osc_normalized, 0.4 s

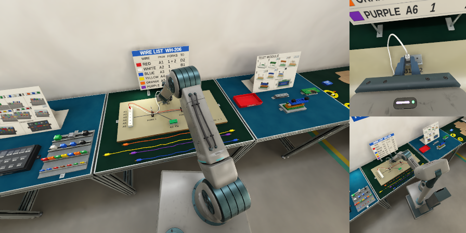R 732 260 911, 65 15 -75, 23 -97 0, 15. Base. Camera -1 152 1605, 62 2 -78, 3 -100 0

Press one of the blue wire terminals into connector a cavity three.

[-0.162, -0.051, 0.247, -0.009, 0.008, -0.001, 0.57, 0.000, 0.000, 0.000]
